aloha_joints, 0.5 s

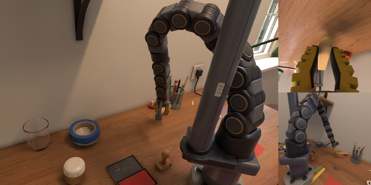R joints -47 15 -18 34 -4 -3 86, 285 201 69, 41 -10 -91, 15 99 -4, 17. Camera -453 214 556, 87 11 -49, 18 -98 10
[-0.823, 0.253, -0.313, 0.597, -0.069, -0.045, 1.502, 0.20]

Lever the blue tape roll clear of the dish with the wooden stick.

[-1.075, 0.270, -0.457, 0.464, 0.166, 0.199, 1.724, 0.16]
